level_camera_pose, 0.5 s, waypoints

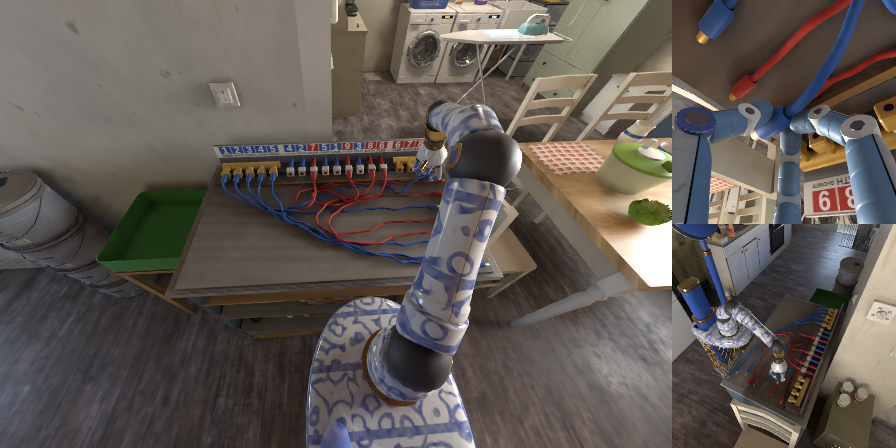R 334 547 635, 21 97 15, -39 -6 92, 10, tips 0 -19 144, 6 9 140, -4 9 139. Base. Head -4 53. Camera 651, 0 80 60, 100 0 0
R583637409521597515461494592010t500500500i500500500m500500500 B500500500 E500500

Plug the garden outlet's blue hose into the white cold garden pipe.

R547635400516597521427497568036t500537472i467475461m529476465
